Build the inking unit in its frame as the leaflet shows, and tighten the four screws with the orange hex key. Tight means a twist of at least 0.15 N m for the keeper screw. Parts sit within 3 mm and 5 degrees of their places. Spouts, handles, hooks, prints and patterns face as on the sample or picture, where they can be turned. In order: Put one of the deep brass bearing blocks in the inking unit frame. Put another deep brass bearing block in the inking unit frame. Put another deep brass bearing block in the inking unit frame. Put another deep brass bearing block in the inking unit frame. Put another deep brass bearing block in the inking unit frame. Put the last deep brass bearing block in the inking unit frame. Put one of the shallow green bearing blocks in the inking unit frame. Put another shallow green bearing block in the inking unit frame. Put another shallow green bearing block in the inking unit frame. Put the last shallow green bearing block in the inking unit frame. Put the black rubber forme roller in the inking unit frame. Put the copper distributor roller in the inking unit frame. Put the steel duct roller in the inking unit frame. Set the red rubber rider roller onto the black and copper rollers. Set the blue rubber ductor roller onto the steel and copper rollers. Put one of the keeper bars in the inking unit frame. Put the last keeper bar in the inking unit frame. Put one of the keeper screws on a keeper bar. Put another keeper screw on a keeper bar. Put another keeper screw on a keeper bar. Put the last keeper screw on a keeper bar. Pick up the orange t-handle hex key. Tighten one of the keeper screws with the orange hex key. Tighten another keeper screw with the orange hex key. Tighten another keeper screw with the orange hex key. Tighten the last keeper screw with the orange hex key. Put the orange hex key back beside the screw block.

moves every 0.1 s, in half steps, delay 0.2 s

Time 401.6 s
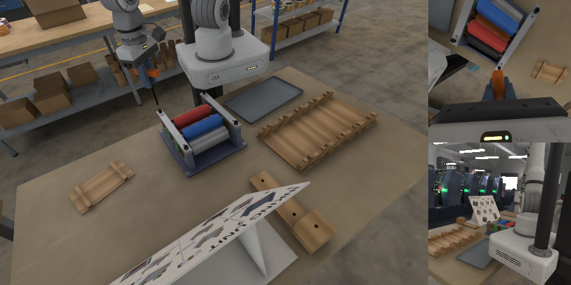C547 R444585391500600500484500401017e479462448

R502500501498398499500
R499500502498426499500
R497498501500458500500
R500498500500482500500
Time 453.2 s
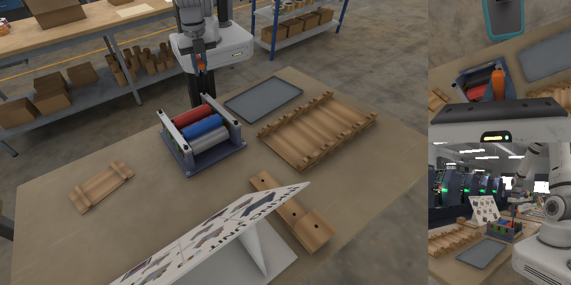C547 R480592414500600500595500530017e479463475

R500496500500412500500
R500500500500392500500
R500500500500390500500
R500500500500390500500
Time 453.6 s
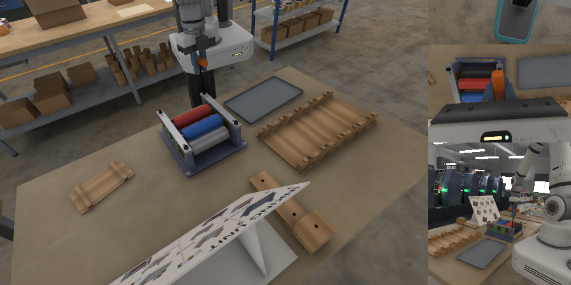C547 R480591414500600500566500575017e479462476

R500500500501390498500
R500500500501390498500
R498498499500390500500
R500498500500390500500
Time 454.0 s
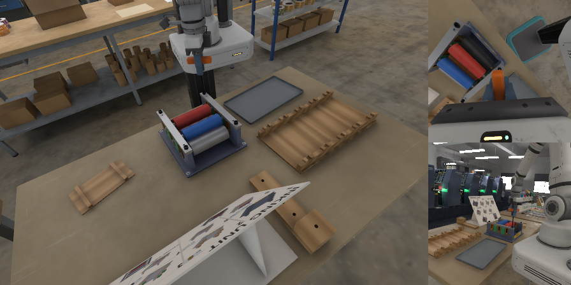C547 R480591414500600500489500599017e479462476

R500500500501390498500
R500500500501390498500
R500500500500390500500
R502498501500390500500
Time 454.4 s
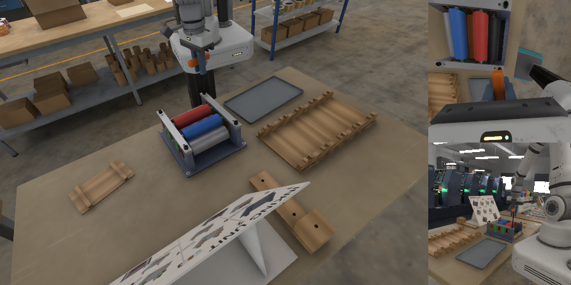C547 R480591414501600500419500559017e479462476

R502500501500390500500
R501500498500390500500
R500500500500390500500
R500498500500388500500
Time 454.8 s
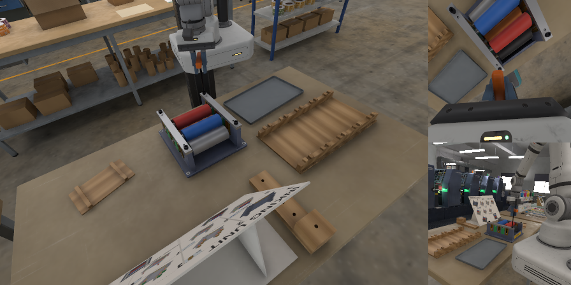C547 R481591414500600500402500480017e479462476

R499498502500388500500
R500500500501390498500
R500502500501396498500
R500506500500420500500
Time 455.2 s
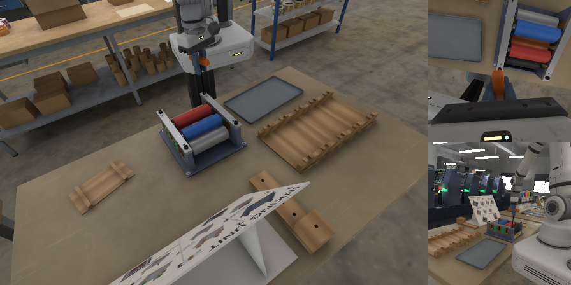C547 R481591414500600500450500414017e479462476

R499508502500452500500
R500506500500492500500
R500502500500530500500
R500500500500568500500
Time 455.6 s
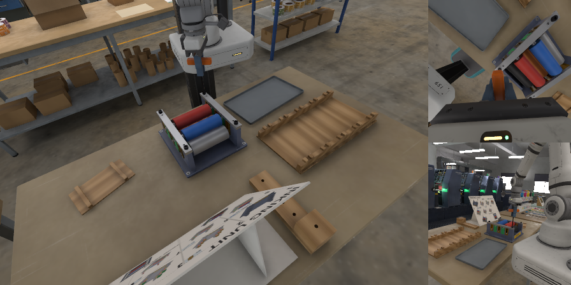C547 R481592414500600500485500401017e479463475

R500500500500596500500
R500500500500608500500
R500500500500610500500
R500500500500610500500
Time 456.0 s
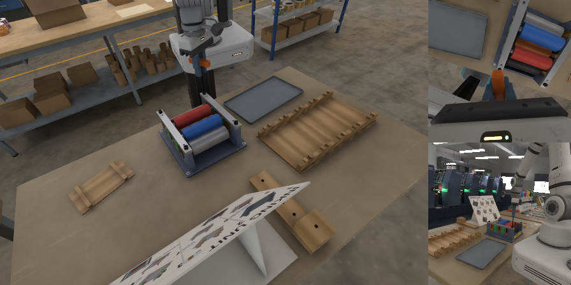C547 R481592414500600500428500430017e479463475

R500500500500610500500
R500500500500612500500
R500500500500612500500
R500500500500610500500
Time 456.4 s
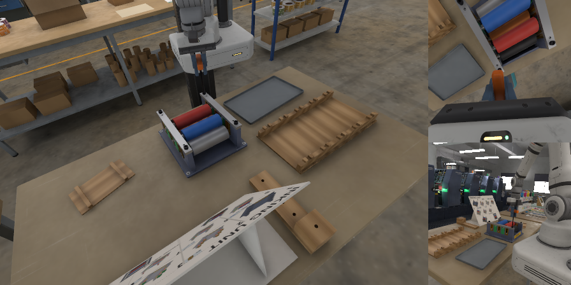C547 R480592414500600500400500506017e479463475

R500500500500610500500
R500500500500610500500
R500500500500610500500
R500500500500610500500
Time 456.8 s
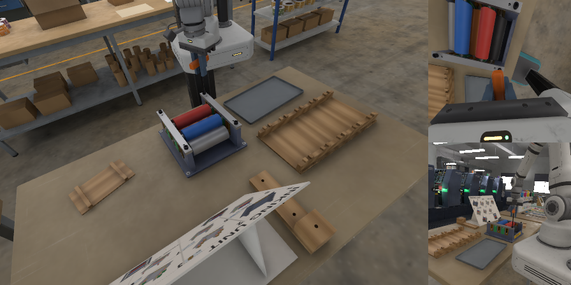C547 R480593414500600500437500578017e479463475

R500500500500612500500
R500500500500612500500
R500500500500610500500
R502500501499610502500
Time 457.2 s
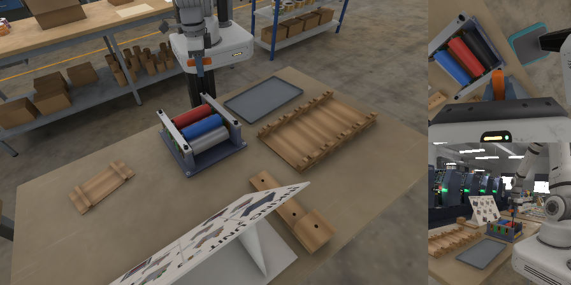C547 R480593414500600500516500599017e479463475

R502500501499610502500
R500500500498608499500
R500500500498600499500
R500500500500562500500
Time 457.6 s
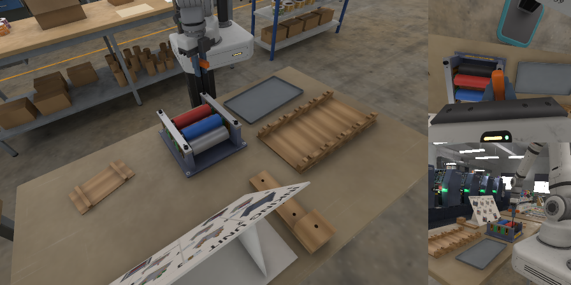C547 R480593414500600500583500555017e479463475

hold
R500500500500504500500
hold
hold
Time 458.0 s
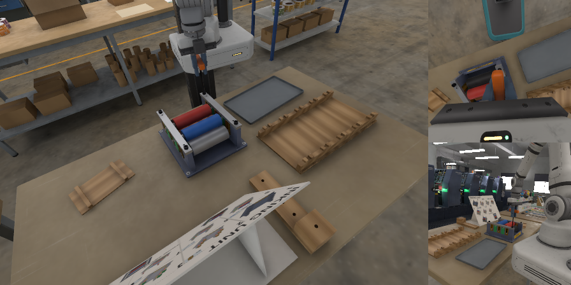C547 R480593414500600500595500530017e479463475

R500494500
R500488500500492500500
R500490500500454500500
R500496500500412500500
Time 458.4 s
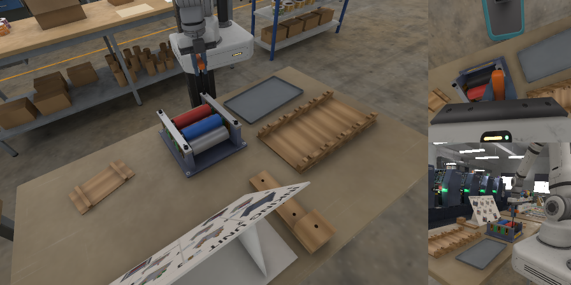C547 R480591414500600500595500532017e479462476

R500500500500394500500
R500500500501390498500
R500500500501390498500
R498500499500390500500
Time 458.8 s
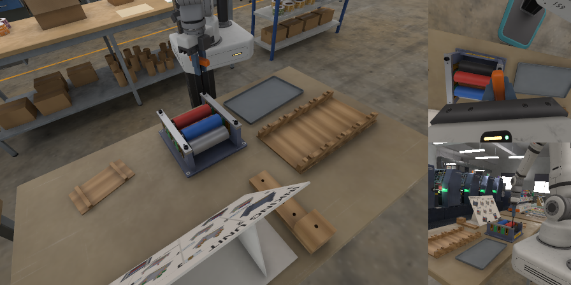C547 R480591414500600500549500587017e479462476

R498500499500390500500
R500498500500390500500
R500498500500390500500
R500500500501390498500
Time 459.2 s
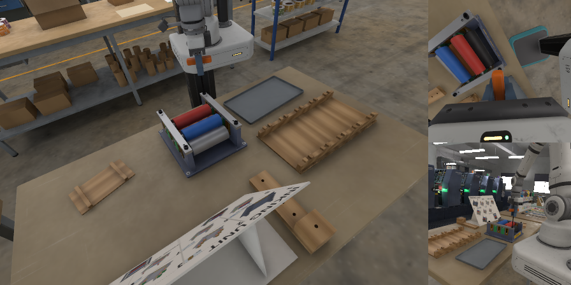C547 R480591414500600500469500595017e479462476

R500500500501390498500
R501500498500390500500
R502498501500388500500
R502498501500388500500
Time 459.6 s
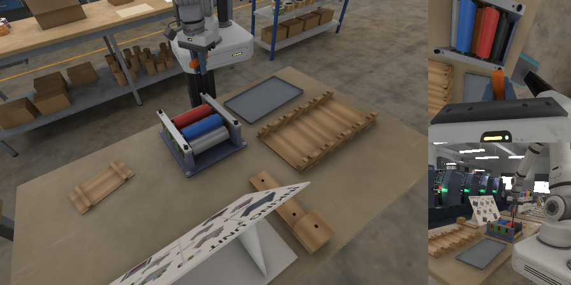C547 R480591414500600500409500541017e479462476

R500500500500390500500
R500500500500390500500
R500500500500390500500
R500500500500390500500
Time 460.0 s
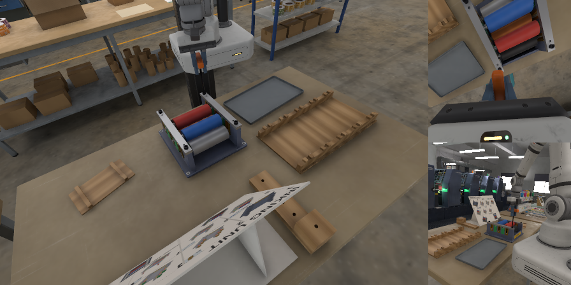C547 R481591414500600500409500459017e479462476

R501500503500390500500
R502500501500394500500
R500504500500420500500
R498508499500452500500
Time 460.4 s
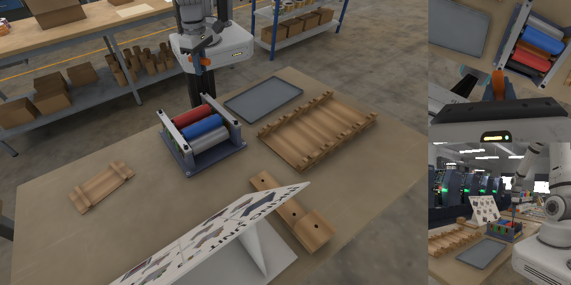C547 R481591414500600500467500405017e479462476

R500508500500494500500
R500502500500530500500
R500500500500568500500
R500500500500596500500
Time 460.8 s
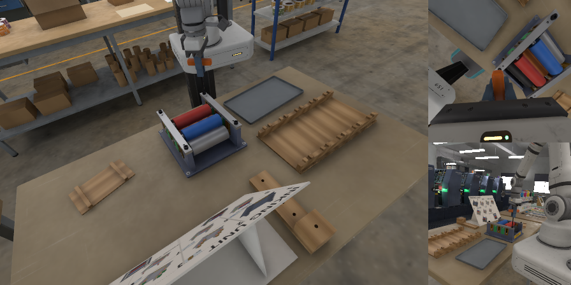C547 R481593414500600500477500403017e479463475

R500500500500608500500
R500500500500610500500
R500500500500610500500
R500500500500610500500
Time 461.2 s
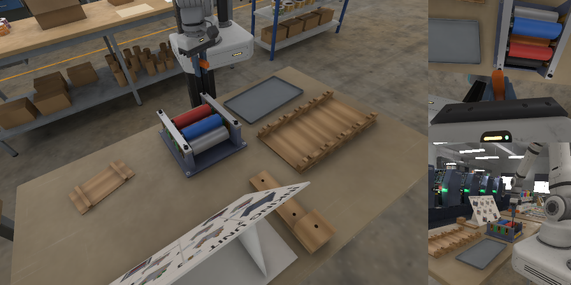C547 R481593414500600500415500447017e479463475

R500500500500610500500
R500500500500610500500
R500500500500612500500
R500500500500612500500
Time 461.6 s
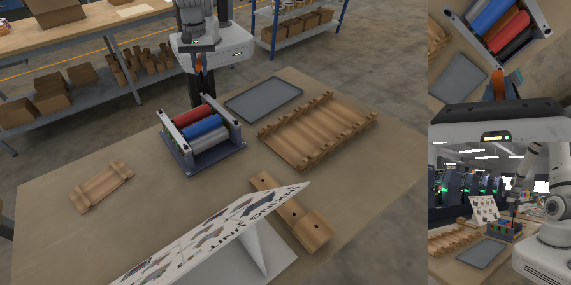C547 R481593414500600500404500526017e479463474

R500500500500610500500
R500500500498610499500
R499500502498610499500
R500500500500610500500
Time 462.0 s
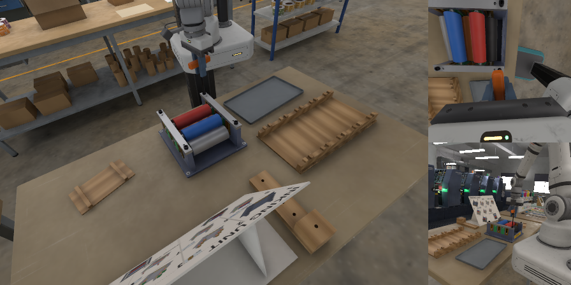C547 R480593414500600500455500589017e479463474

R500500500500610500500
R500500500500612500500
R502500501499612502500
R502500501499610502500
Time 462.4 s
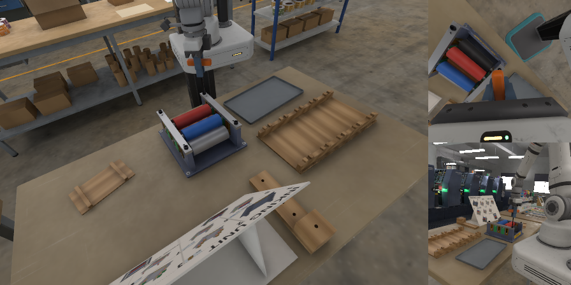C547 R480593414500600500536500593017e479463475

R500500500500608500500
R500500500500598500500
R500500500500562500500
hold
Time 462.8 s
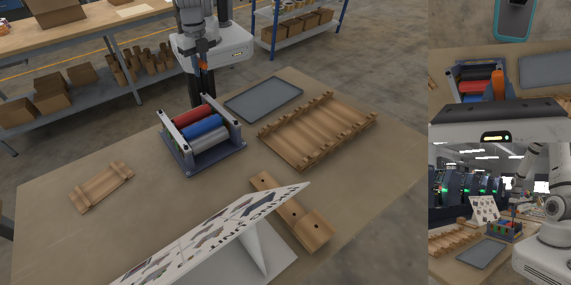C547 R480593414500600500592500539017e479463475

hold
R500500500500500500500
hold
R500498500
R500492500
R500488500500494500500
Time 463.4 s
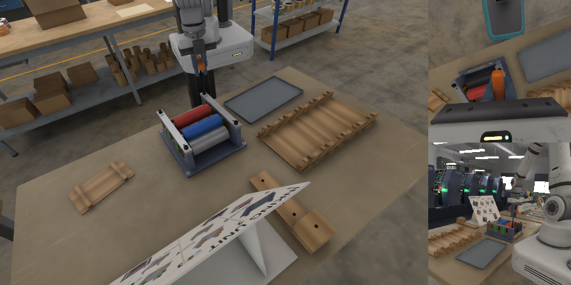C547 R480593414500600500595500530017e479463475

R500492500500454500500
R500498500500412500500
R500500500500394500500
R500498500501390498500
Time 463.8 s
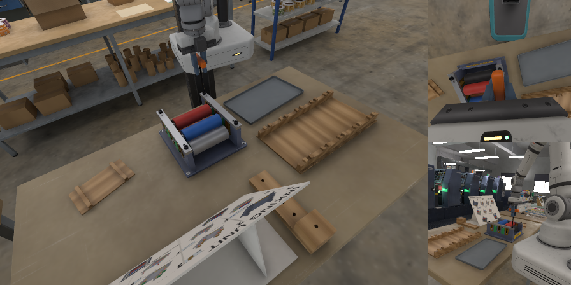C547 R480591414500600500580500560017e479462476

R500498500501390498500
R498500499500390500500
R500500500500390500500
R500500500501390498500
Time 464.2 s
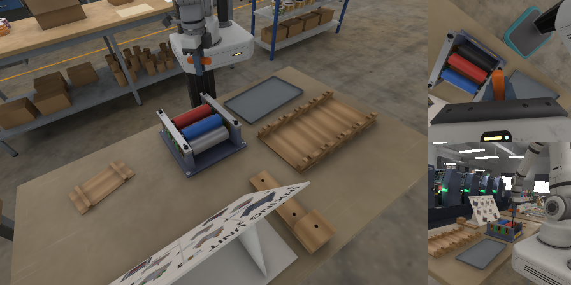C547 R480591414500600500510500600017e479462476

R500500500501390498500
R500500500500390500500
R500498500500390500500
R500498500500390500500
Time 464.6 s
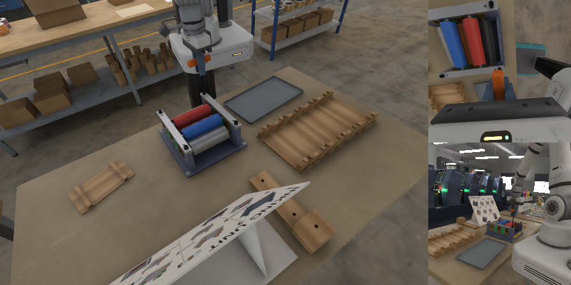C547 R480591414500600500433500574017e479462476

R500500500500390500500
R502500501500388500500
R502500501501388498500
R500500500501390498500
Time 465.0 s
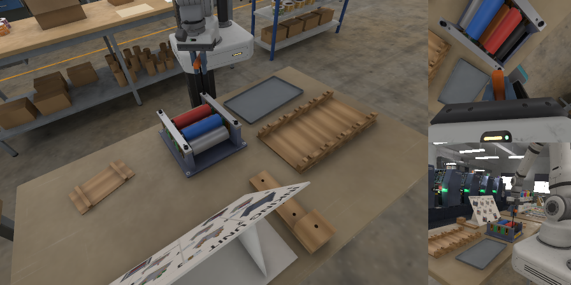C547 R481591414500600500400500500017e479462476

R500500500500390500500
R500498500500390500500
R500498500500390500500
R500500500500394500500
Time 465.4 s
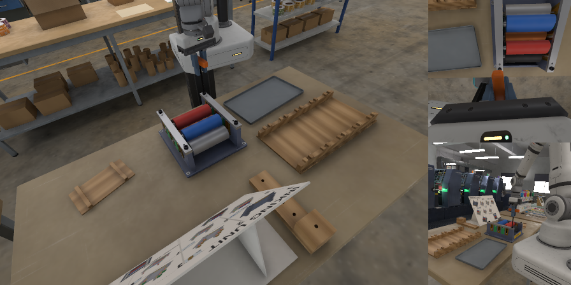C547 R481591414500600500433500426017e479462476

R500506500500420500500
R500510500500452500500
R500506500500492500500
R500502500500530500500
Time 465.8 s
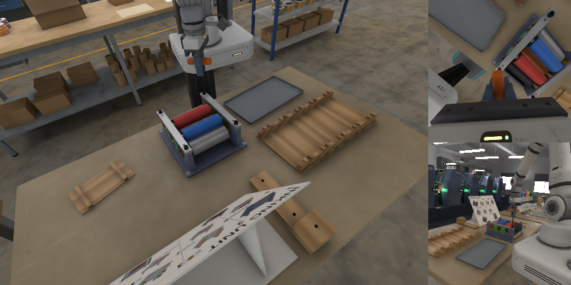C547 R481593414500600500486500401017e479463475

R500500500500568500500
R500500500500596500500
R500500500500608500500
R500500500500610500500
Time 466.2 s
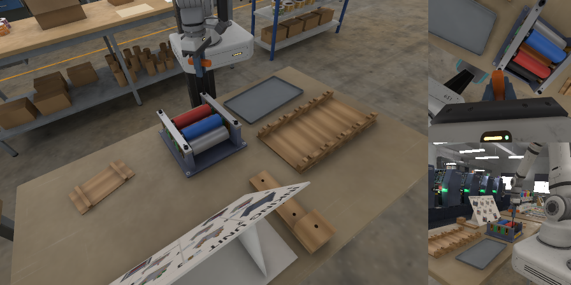C547 R481593414500600500444500417017e479463474

R500500500500610500500
R500500500500612500500
R500500500500612500500
R500500500500610500500
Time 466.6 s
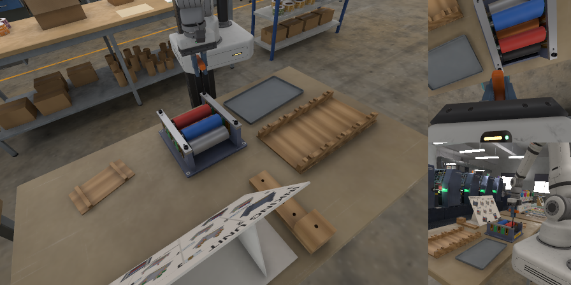C547 R481593414500600500401500485017e479463474

R500500500500610500500
R500500500500610500500
R500500500500610500500
R500500500500612500500
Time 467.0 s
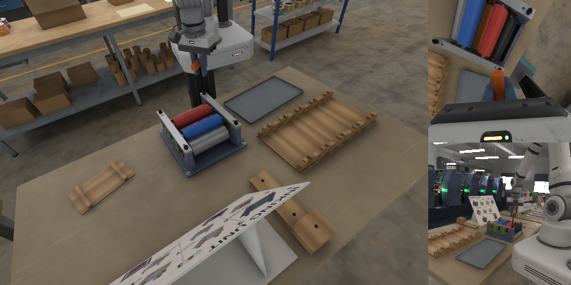C547 R480593414500600500423500563017e479463474

R500500500500612500500
R500500500500608500500
R500500500499600502500
R502500501499586502500
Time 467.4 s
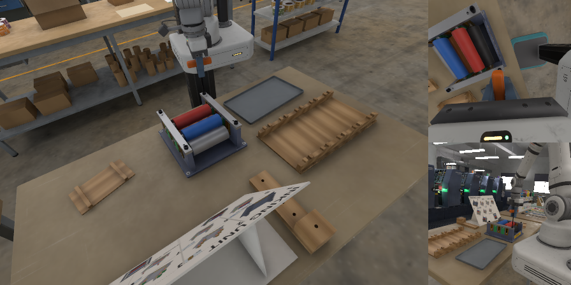C547 R480593414500600501495500600017e479463474

R500500500500552500500
R500500500
hold
hold
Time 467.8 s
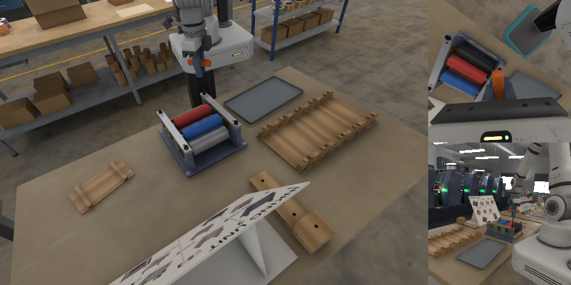C547 R480593414500600500534500594017e479463474

hold
hold
R502500501
hold
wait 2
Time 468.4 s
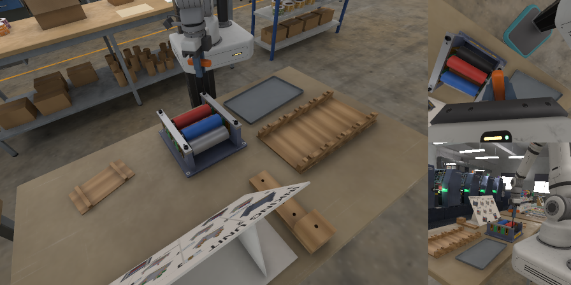C547 R480593414500600500534500594017e479463474

R502498501500492500500
R502494501500484500500
R500484500501488498500
R500474500
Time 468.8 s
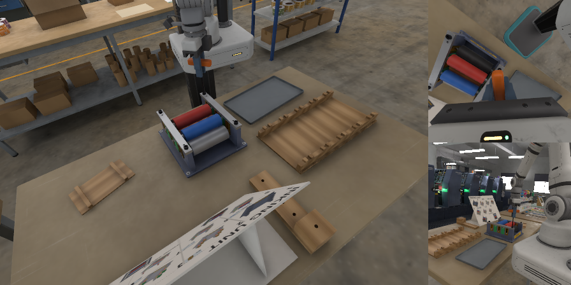C547 R481593414499600500528500596017e479463475

R499474502
R499478502
R500482500
R501486498
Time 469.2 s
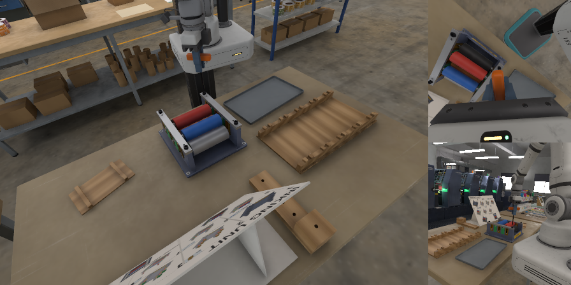C547 R480587415500600500527500596017e479462479

R500492500
hold
hold
R500490500
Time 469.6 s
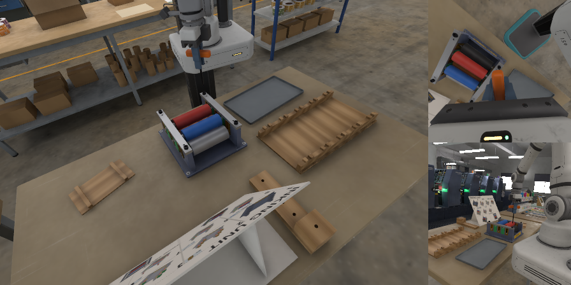C547 R480586414500600500527500596017e479461481

R500482500
R500482500
R500486500
R500492500
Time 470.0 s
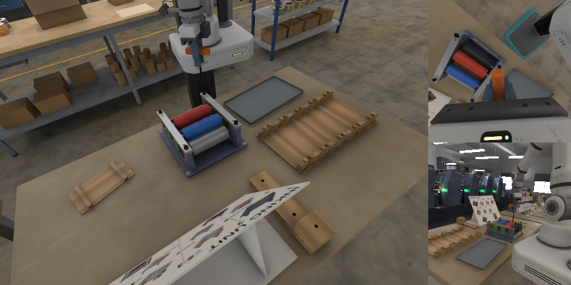C547 R480583414500600500527500596017e479461483

hold
hold
hold
B505500500
B515500500
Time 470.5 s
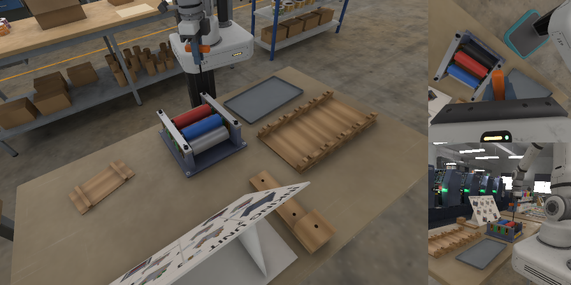C547 R480582414500600500527500596017e479461484

B526500500
B534500500
B540500500
B543500501
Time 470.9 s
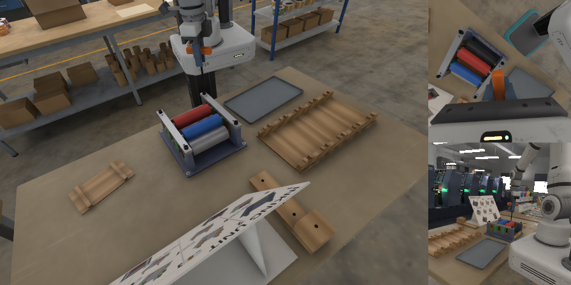C547 R483582407500600500527500596017e482461474

B542500501
B539500501
R499498502 B534500501
B525500501
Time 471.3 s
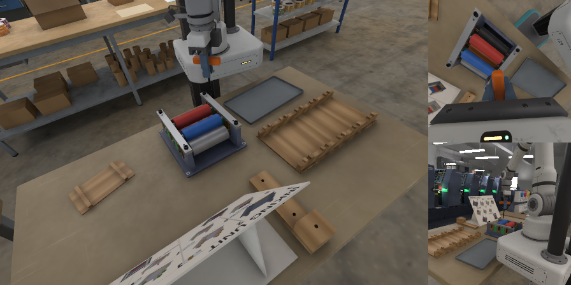C547 R490582390500600500527500596017e489461457

B515500501
hold
hold
hold
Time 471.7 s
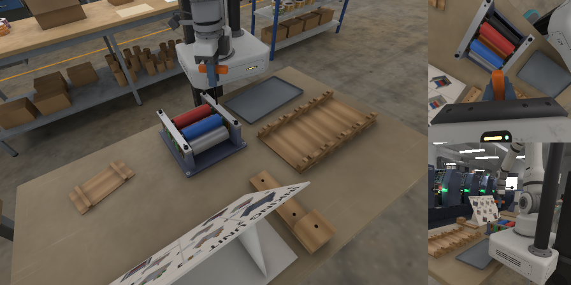C547 R493582381500600500527499596017e491461450

hold
R513500480500482500500 B500500500
R527498457500462500500
R543500430500452500500
